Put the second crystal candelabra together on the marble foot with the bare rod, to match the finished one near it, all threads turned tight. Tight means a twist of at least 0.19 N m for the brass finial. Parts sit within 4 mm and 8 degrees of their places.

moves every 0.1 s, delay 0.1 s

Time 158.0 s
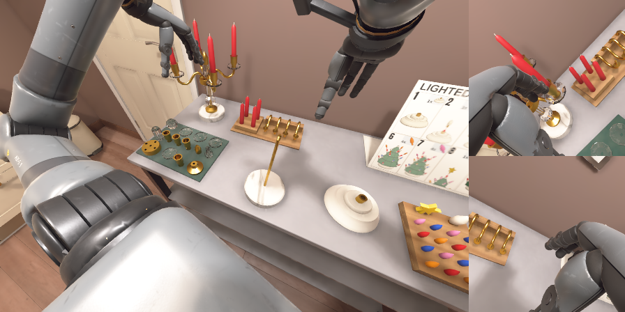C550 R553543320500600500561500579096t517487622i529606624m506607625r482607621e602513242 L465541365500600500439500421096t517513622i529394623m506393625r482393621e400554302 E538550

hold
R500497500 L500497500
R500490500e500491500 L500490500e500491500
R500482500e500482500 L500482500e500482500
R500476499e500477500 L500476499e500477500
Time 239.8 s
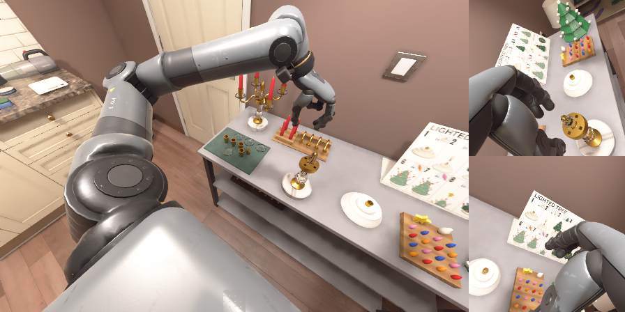C550 R621550273500600500580500560096t517487622i529606623m506607625r482607621e614522172 L551566334502600501401502513039t517481624i526425625m506425625r487460567e442543335 E538550

R500488500e499483499 L500488500e499484500
Re500492499 Le500492500
hold
hold
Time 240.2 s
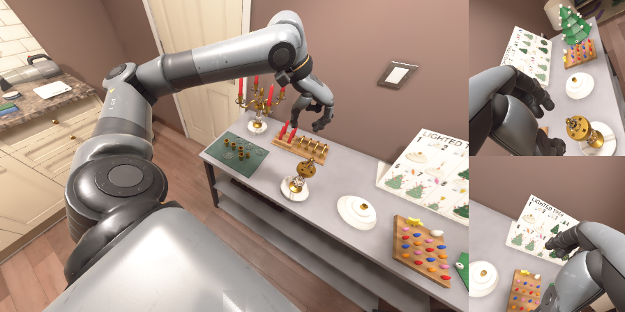C550 R621552273500600500580500560096t517487622i529606623m506607625r482607621e614523171 L551568334502600501401502513039t517481624i526425625m506425625r487460567e441545335 E538550

hold
hold
hold
B500500503
B499500510
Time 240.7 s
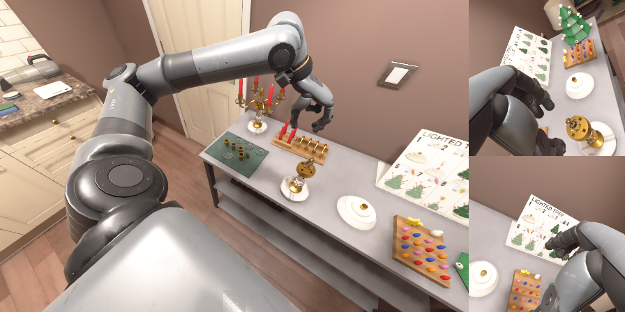C550 R621552273500600500580500560096t517487622i529606623m506607625r482607621e614523171 L551568334502600501401502513039t517481624i526425625m506425625r487460567e441545335 E538550

B498500520
R499499501 B497500529
B497500536
R498499501 B496500543
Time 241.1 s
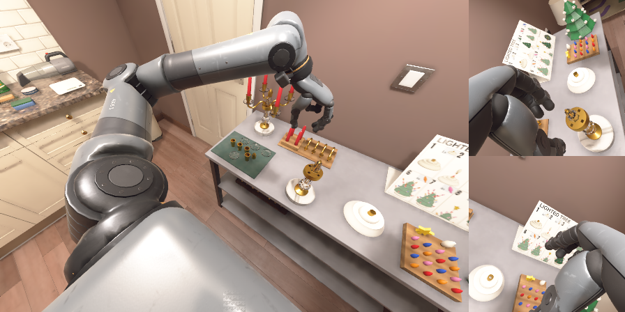C550 R621552273500600500580500560096t517487622i529606623m506607625r482607621e614523172 L551568334502600501401502513039t517481624i526425625m506425625r487460567e441545335 E538550

B495500549
L499499500 B494500555
R499500500 B494500562
B493500567
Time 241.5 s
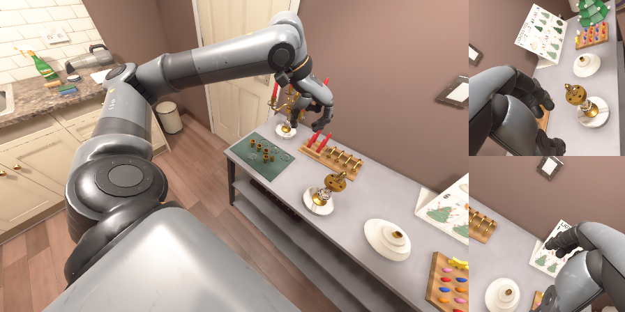C550 R621552273500600500580500560096t517487622i529606623m506607625r482607621e614523172 L551568334502600501401502513039t517481624i526425625m506425625r487460567e441544335 E538550

B493500573
L499500500 B492499577
L499500500 B492499581
R499499500 B491499583
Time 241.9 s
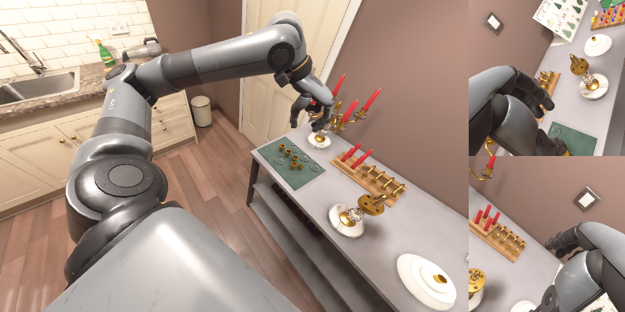C550 R621552273500600500580500560096t517487622i529606623m506607625r482607621e614523172 L551568334502600501401502513039t517481624i526425625m506425625r487460567e441544335 E538550

B491499585
B491499586
L499500500 B492499587
B492499586
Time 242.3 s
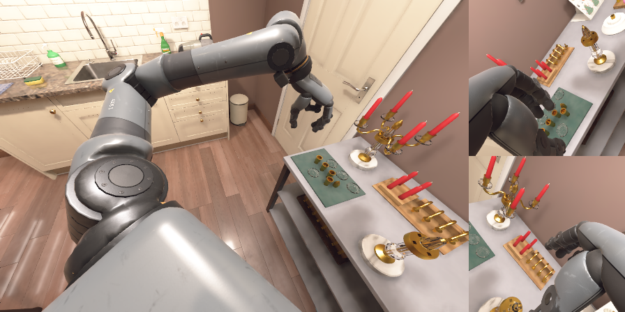C550 R621552273500600500580500560096t517487622i529606623m506607625r482607621e614523172 L551568335502600501401502513039t517481624i526425625m506425625r487460567e441544335 E538550

B491499584
B491499581
L500499498 B492499578
B493499575
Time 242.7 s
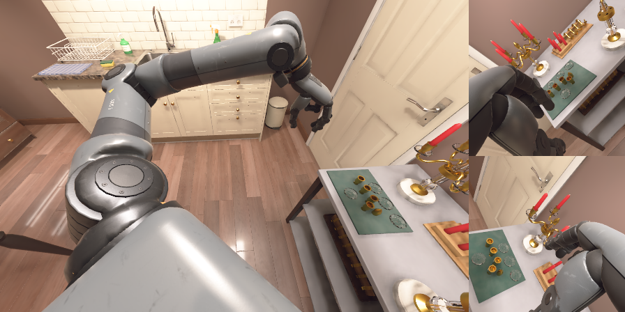C550 R621552273500600500580500560096t517487622i529606623m506607625r482607621e614523172 L551568335502600501401502513039t517481624i526425625m506425625r487460567e441545335 E538550

B493500569
B493500565
R501500499 B494500559
B495500553
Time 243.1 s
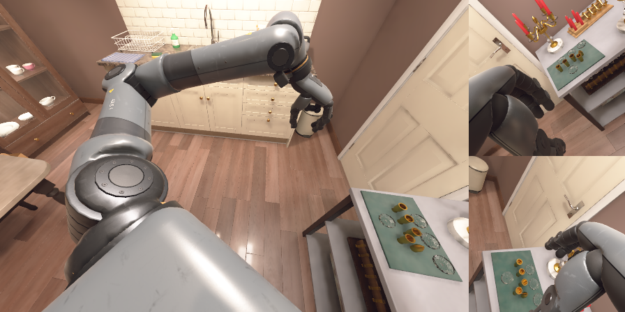C550 R621552273500600500580500560096t517487622i529606623m506607625r482607621e614523172 L551568334502600501401502513039t517481624i526425625m506425625r487460567e441544335 E538550

B495500546
B496500538
R501500499 L501500499 B497500531
B498500523
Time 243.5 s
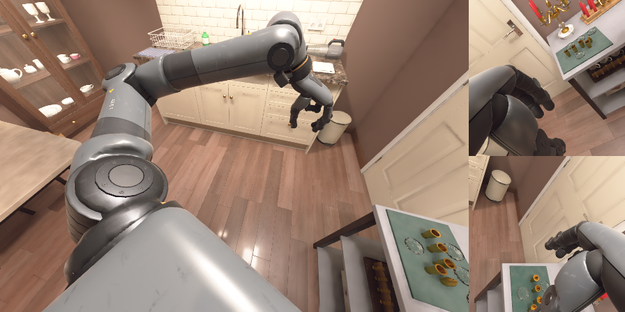C550 R621552273500600500580500560096t517487622i529606623m506607625r482607621e614523172 L551568334502600501401502513039t517481624i526425625m506425625r487460567e441545335 E538550

R501500499 L502500499 B498500515
R501500498 B499500506
B502500500
B509500496
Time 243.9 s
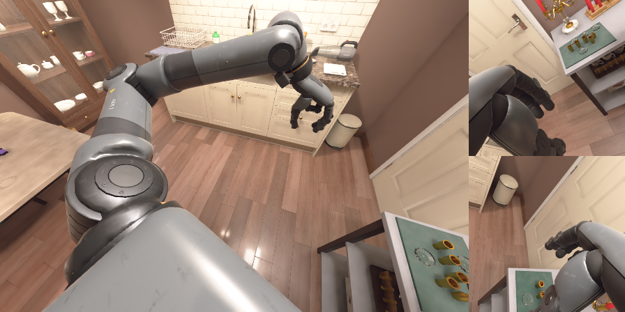C550 R621552273500600500580500560096t517487622i529606623m506607625r482607621e614523172 L551568334502600501401502513039t517481624i526425625m506425625r487460567e442545336 E538550

B518500493
B527500490
B535499486
B542499483
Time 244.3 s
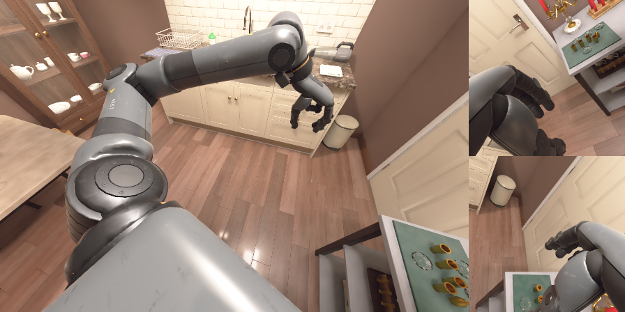C550 R621552273500600500580500560096t517487622i529606623m506607625r482607621e614523171 L551568334502600501401502513039t517481624i526425625m506425625r487460567e442545336 E538550

B549499482
B554499483
B559499481
B563499480
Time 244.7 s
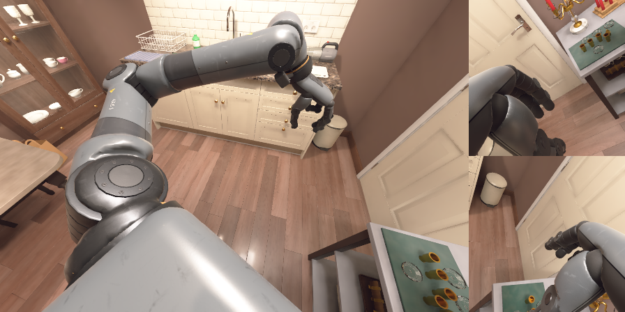C550 R621552273500600500580500560096t517487622i529606623m506607625r482607621e614523172 L551568334502600501401502513039t517481624i526425625m506425625r487460567e442545336 E538550

B566498479
L502500500 B568498478
L502500500 B568498479
B568499481
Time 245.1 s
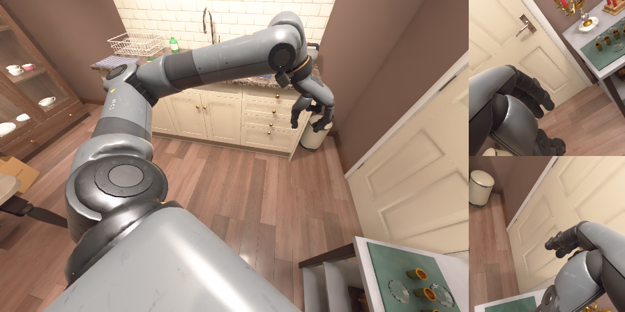C550 R621552273500600500580500560096t517487622i529606623m506607625r482607621e614523171 L551568334502600501401502513039t517481624i526425625m506425625r487460567e441545335 E538550

B567499480
B564499480
B561499480
B556499482
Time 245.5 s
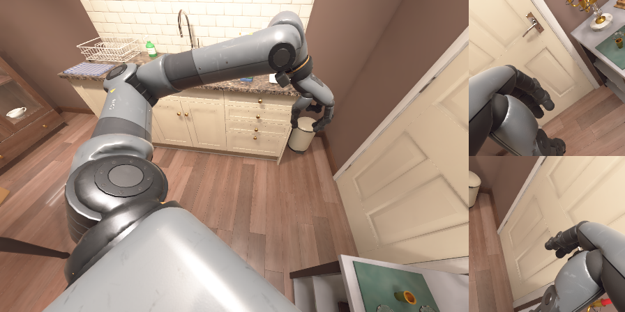C550 R621552273500600500580500560096t517487622i529606623m506607625r482607621e614523171 L551568334502600501401502513039t517481624i526425625m506425625r487460567e441545335 E538550

B549499484
B543499486
B536499490
B528499493
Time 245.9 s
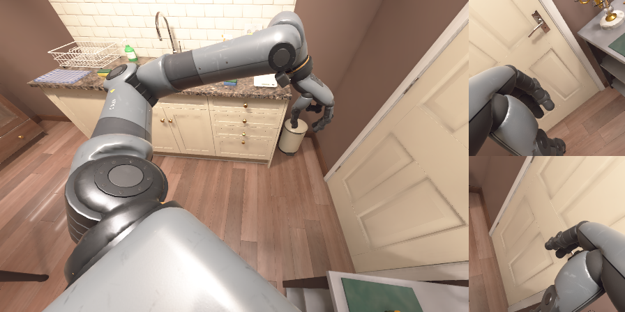C550 R621552273500600500580500560096t517487622i529606623m506607625r482607621e613523171 L551568334502600500401502513039t517481624i526425625m506425625r487460567e441545335 E538550

B520500496
R498499498 B511500498
hold
hold
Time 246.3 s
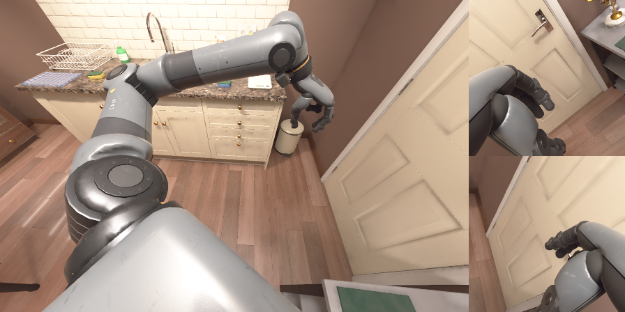C550 R621552273500600500580500560096t517487622i529606623m506607625r482607621e613523171 L551568334502600500401502513039t517481624i526425625m506425625r487460567e441545335 E538550

hold
hold
hold
hold
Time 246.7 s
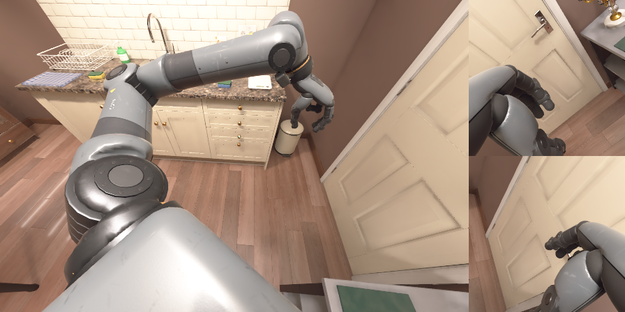C550 R621552273500600500580500560096t517487622i529606623m506607625r482607621e614523171 L551568334502600501401502513039t517481624i526425625m506425625r487460567e441545335 E538550

E491500
E474500
E448500
E421500
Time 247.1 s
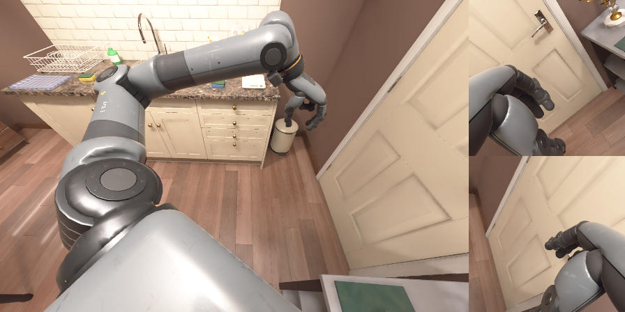C550 R616552284500600500574500567096t517487622i529606623m506607625r482607621e619523182 L541568338502600501400502504039t517481624i526425625m506425625r487460567e432545329 E532550

E395500
E372500
E353500
E339500
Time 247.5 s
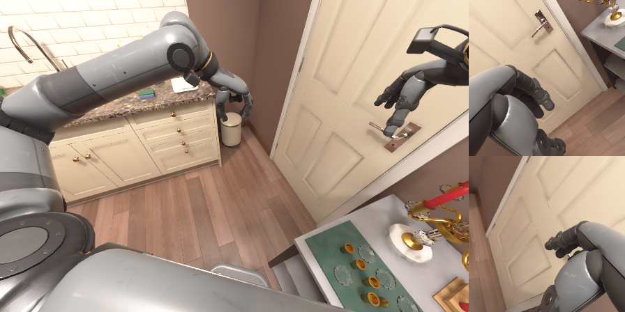C550 R573552332500600500531500595096t517487622i529606623m506607625r482607621e625523244 L481568343501600502411502455039t517481624i526425625m506425625r487460567e390545281 E503550

E330500
E327500
E330500
E338500
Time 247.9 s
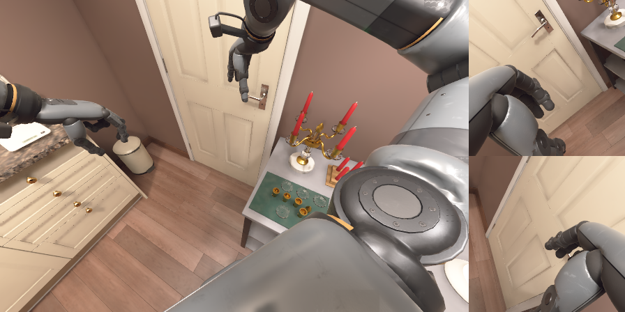C550 R482552352500600500459500591096t517487622i529606623m506607625r482607621e579523323 L407568297500600502465502406039t517481624i526425625m506425625r487460567e381545190 E460550

E352500
E371500
E394500
E420500
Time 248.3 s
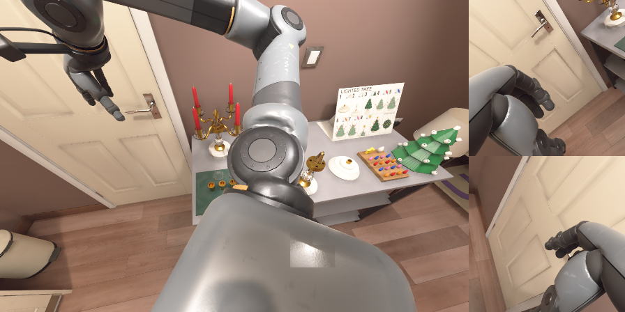C550 R414552318500600500415500552096t517487622i529606623m506607625r482607621e511523349 L383568231499600502524502403039t517481624i526425625m506425625r487460567e422545129 E426550

E449500
hold
hold
hold
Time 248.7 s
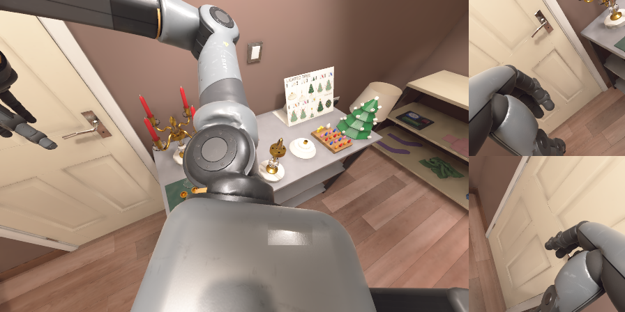C550 R399552302500600500407500536096t517487622i529606623m506607625r482607621e489523349 L384568210498600501540502409039t517481624i526425625m506425625r487460567e440545116 E416550

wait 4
R500500499
R500501496497500500500
R500503491494501500500
R501505486490503499500
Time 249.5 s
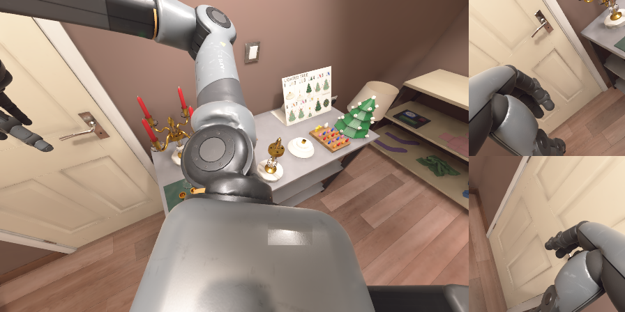C550 R399552300500600497407501536096t517487622i529606623m506607625r482607621e489523349 L384568210498600501541502409039t517481624i526425625m506425625r487460567e441545116 E416550

R501506480485504499500
R501506474480505498500
R502506469476507497500
R502504465472509495500
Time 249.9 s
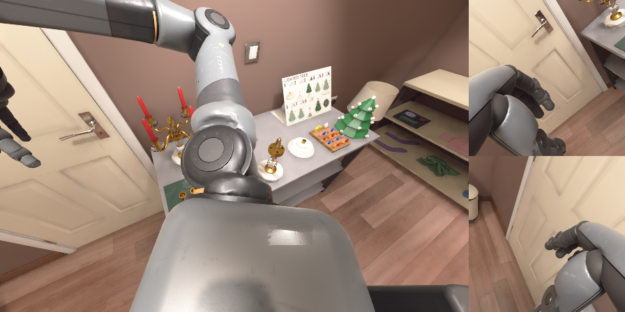C550 R400555290501596473410513541096t517487622i529606623m506607625r482607621e488525349 L384568210498600501541502409039t517481624i526425625m506425625r487460567e440545116 E416550

R503501462468511493500
R502497461465514490500
R501493461461518486500
R499488463458521483500
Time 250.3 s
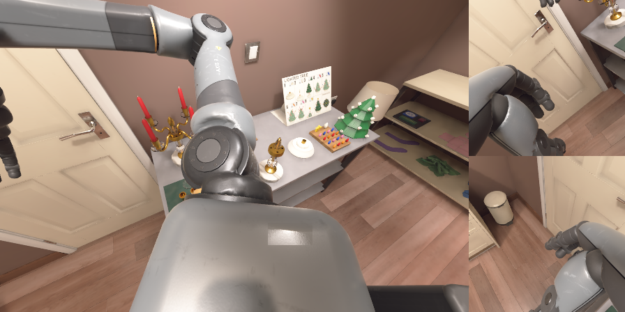C550 R401554271502571430422545544096t517487622i529606623m506607625r482607621e487527350 L384568210498600501541502409039t517481624i526425625m506425625r487460567e440545116 E416550

R496483467456524479500
R492479473454526474500
R486477481452528469500
R480476491450530464500
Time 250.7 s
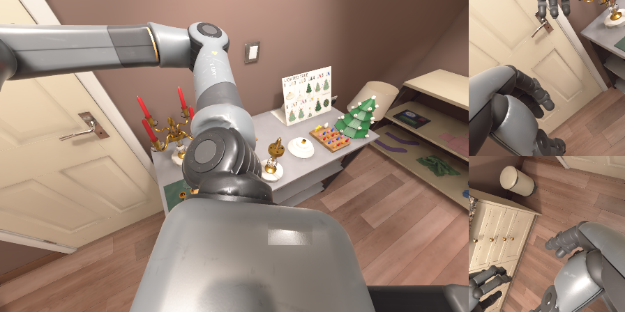C550 R397544257483515403460589520096t517487622i529606623m506607625r482607621e485531351 L384568210498600501541502409039t517481624i526425625m506425625r487460567e440545116 E416550

R474475501448532461500
R470475512448532459500
R467477522448532458500
R464479532447533458500
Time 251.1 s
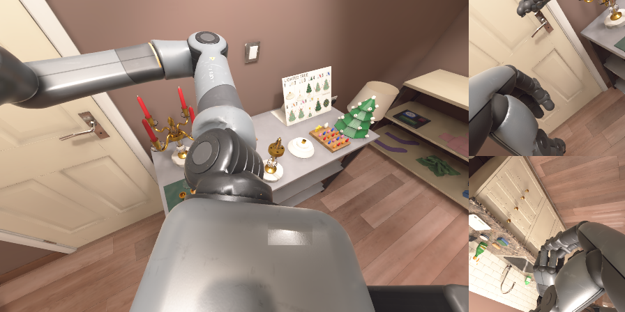C550 R384532260434471430511588454096t517487622i529606623m506607625r482607621e486534351 L384568210498600501541502409039t517481624i526425625m506425625r487460567e441545116 E416550

R461482543446535459500
R462488554447536463500
R467494559450537467500
R475501561452537470500
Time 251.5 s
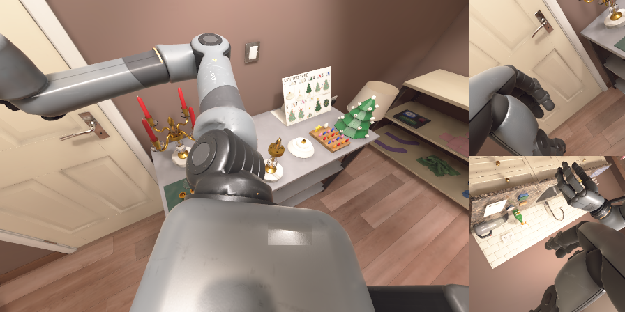C550 R366526282400492495503519402096t517487622i529606623m506607625r482607621e489534352 L384568210498600501541502409039t517481624i526425625m506425625r487460567e441545116 E416550

R483507559454536473500
R491516556455536474500
R499522551457535476500
R506526545460534479500
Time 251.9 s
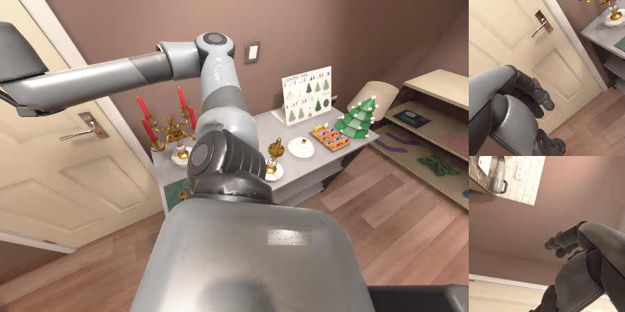C550 R361533308417544534448463423096t517487622i529606623m506607625r482607621e491533352 L384568210498600501541502409039t517481624i526425625m506425625r487460567e441545116 E416550

R512528540463534480500e504501501
R518529534466533481500e503503501
R521529527469531483500
R523527522473530484500
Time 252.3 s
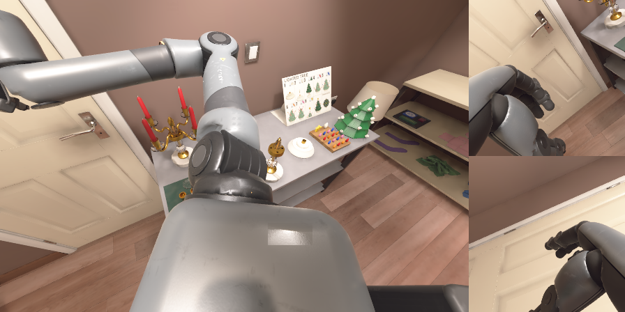C550 R368547324454583531411457482096t517487622i529606623m506607625r482607621e493533352 L384568210498600501541502409039t517481624i526425625m506425625r487460567e441545116 E416550

R525525517477528485500
R525522513481525486500e501501500
R524519510485523487500
R522515507488520489500
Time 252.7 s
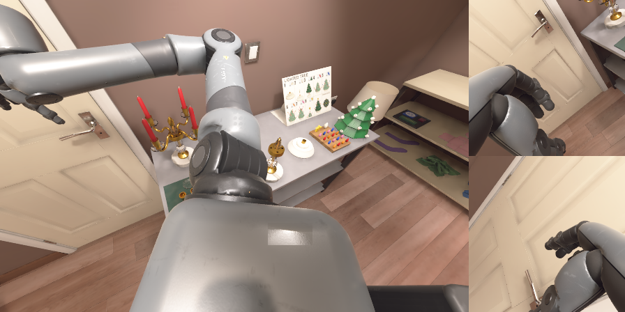C550 R379558331482597513407479531096t517487622i529606623m506607625r482607621e494533352 L384568210498600501541502409039t517481624i526425625m506425625r487460567e440545116 E416550

R519511505490517491500
R517509504493514492500
R514507503495510494500
R509505501497507496500e499503501
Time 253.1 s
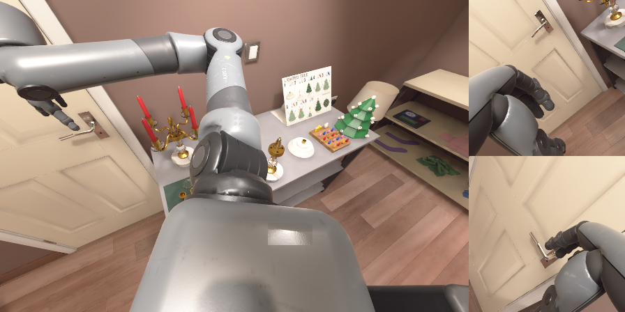C550 R388564332497600502416496555096t517487622i529606623m506607625r482607621e495531352 L384568210498600501541502409039t517481624i526425625m506425625r487460567e440545116 E416550

R505502501498504497500e497505501
hold
R500500500
hold
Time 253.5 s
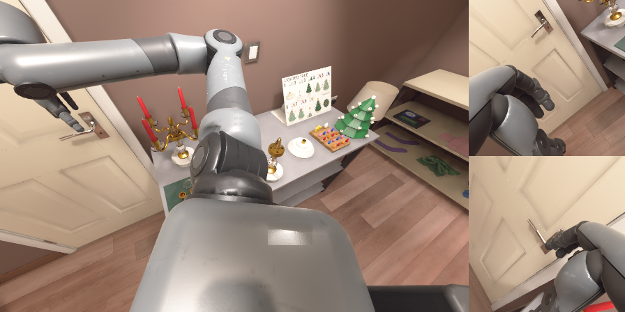C550 R390565333500600500419500559096t517487622i529606623m506607625r482607621e494533352 L384568210498600501541502409039t517481624i526425625m506425625r487460567e441545116 E416550

hold
hold
Rm500491500r500498500
Rm500470495r502475501
Ri500499500m500447475r505445485
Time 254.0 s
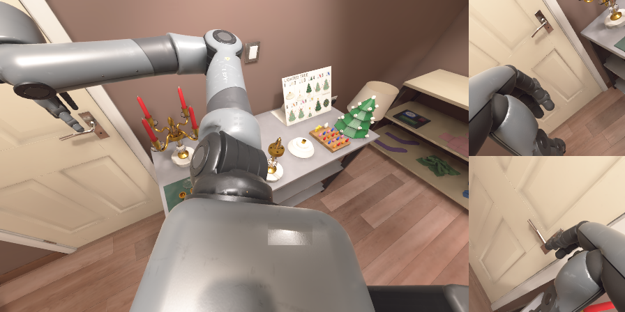C550 R390565333500600500419500559096t517487622i529606623m506596624r483601622e494533352 L384568210498600501541502409039t517481624i526425625m506425625r487460567e441545116 E416550

Rm500448454r505440460
Rm500468457r503460446
Rr501485464
Rm500498491
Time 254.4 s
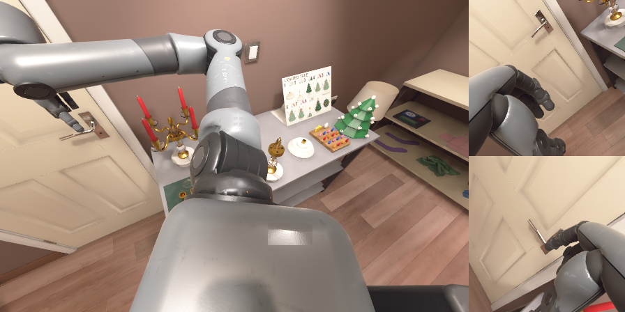C550 R390565333500600500419500559071t517487622i529605624m506545577r487540572e494533352 L384568210498600501541502409039t517481624i526425625m506425625r487460567e440545116 E416550

Rr500500494
hold
Re499508502
Rr500500499e495517503
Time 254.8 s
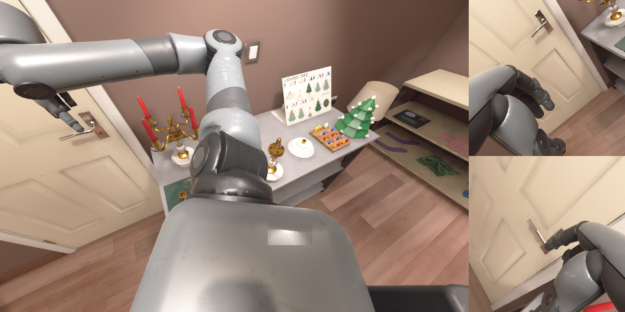C550 R390565332500600500419500559071t517487622i529605623m506544575r487540567e494534352 L384568210498600501541502409039t517481624i526425625m506425625r487460567e440545116 E416550

Re492523503
Re491529503
R500500501e489528501
Re493516500
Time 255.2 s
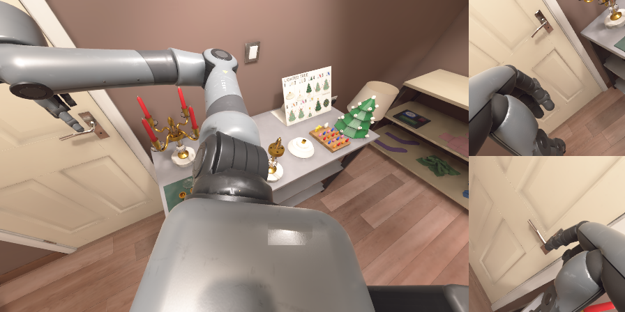C550 R390564333500600500419500559071t517487622i529605623m506544575r487540566e490545353 L384568210498600501541502409039t517481624i526425625m506425625r487460567e441545116 E416550

hold
hold
R502500501i500499501
R508500508500503500500t500506502i499489502
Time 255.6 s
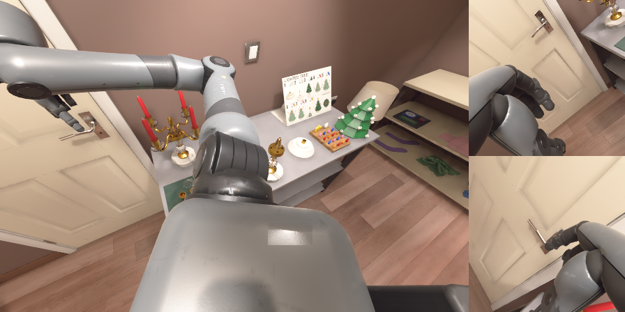C550 R390565333500600500419500559071t517487622i529605624m506544575r487540566e490546353 L384568210498600501541502409039t517481624i526425625m506425625r487460567e440545116 E416550

R515500517499507499500t500511502i499483500
R524500527498512499500t500512502i499486499e525498502
R531501535498515499500t500511500i499490493e526511502
R534502539498517499500t500510494i500490486
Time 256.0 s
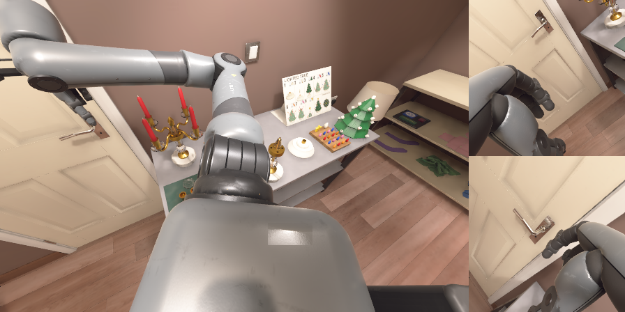C550 R399565343501600498429502571049t517500624i527587623m506544575r487540566e499547354 L384568210498600502541502409039t517481624i526425625m506425625r487460567e441545116 E416550

R533502540498519499500t500509491i499489486
R532503538498519498500t500511485i499490491
R531504536498518498500t500511488i499490497e517514498
R531506534498519499500t500511492i499489499e521506498
